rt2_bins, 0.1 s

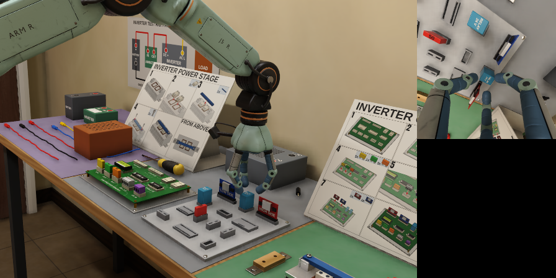R 599 -119 69, -1 0 -100, 100 0 -1, 36, tips 0 -26 146, 22 13 146, -22 13 147. Base. Camera -107 -766 451, 64 72 -28, 75 -65 5

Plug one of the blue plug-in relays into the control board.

0 127 128 125 128 128 130 191 128 128 128 128 128 128 128 128 128 128 128 128
